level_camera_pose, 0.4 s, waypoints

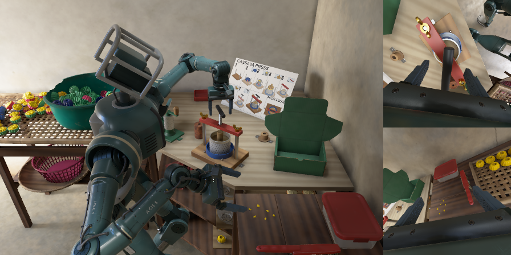R 116 694 731, 86 48 18, 4 28 -96, 110. L 101 732 1289, -1 100 1, -100 -1 -9, 78. Base. Camera 986, -2 53 85, 100 4 0
R529673433586548518504528404110 L525683572499600501400499491078 B500500500

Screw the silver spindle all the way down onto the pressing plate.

L536682582499600500401499483078
